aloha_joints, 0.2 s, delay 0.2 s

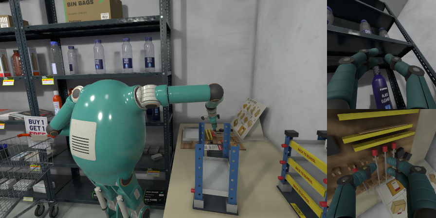R joints 72 81 -82 89 74 -38 20, 584 -437 100, 53 0 -85, 81 28 51, 19, tips 0 -18 146, 12 18 147, -12 17 147. L joints -15 46 -19 128 35 61 54, 292 253 322, 50 -26 83, -5 -96 -27, 12, tips 0 15 146, 12 -14 147, -12 -14 147. Torso joints 478. Base. Camera -735 -733 539, 86 47 -21, 48 -88 -3
[-0.256, 0.798, -0.331, 2.229, 0.608, 1.064, 0.940, 0.10, 0.000, 0.015, 0.146, 0.012, -0.014, 0.147, -0.012, -0.014, 0.147, 1.259, 1.413, -1.434, 1.555, 1.289, -0.660, 0.351, 0.15, 0.000, -0.018, 0.146, 0.012, 0.018, 0.147, -0.012, 0.017, 0.147, 0.478, 0.000, 0.000, 0.000]

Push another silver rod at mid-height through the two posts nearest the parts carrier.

[-0.256, 0.797, -0.332, 2.228, 0.608, 1.064, 0.941, 0.10, 0.000, 0.015, 0.146, 0.012, -0.014, 0.146, -0.012, -0.014, 0.147, 1.194, 1.374, -1.441, 1.522, 1.246, -0.587, 0.352, 0.15, 0.000, -0.018, 0.146, 0.012, 0.018, 0.147, -0.012, 0.017, 0.147, 0.478, 0.000, 0.000, 0.000]
